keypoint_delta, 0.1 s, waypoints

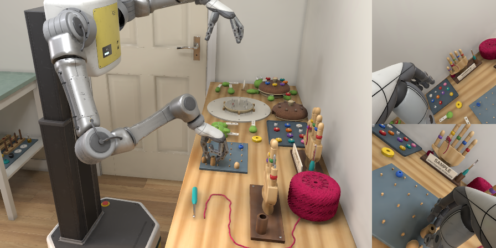R 103 683 1153, 0 100 0, 99 0 -15, 21, tips 15 32 134, 26 69 135, 7 69 136, -11 43 71. L 141 292 1377, 0 100 0, -98 0 22, 104, tips 9 10 133, 25 -112 135, 6 -113 135, -11 -113 131. Base. Camera 731, 0 43 90, 100 0 0

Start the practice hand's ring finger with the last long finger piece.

R500502500509500499491500501t501505500i500497501m500494500r500500500 L500500500 B500500500
